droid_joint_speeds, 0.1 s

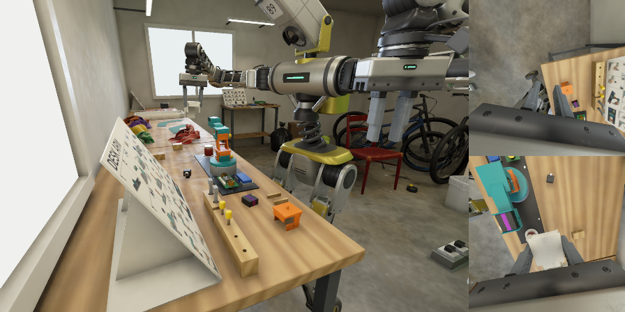R joints 91 78 -68 119 -82 106 -34, 358 -339 271, 8 -1 -100, 97 -23 8, 53. L joints 95 86 -74 116 -80 109 84, 329 391 267, -1 0 -100, 79 -61 0, 26. Torso joints 438. Base. Camera 750 544 352, -54 -78 -32, -82 57 -1

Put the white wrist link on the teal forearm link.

[0.27, -0.16, 0.17, 0.73, 0.50, 0.08, 1.00, 0.61, 0.00, -0.01, 0.00, 0.00, 0.00, 0.00, 0.01, 0.76, 0.001, 0.000, 0.000, 0.00]
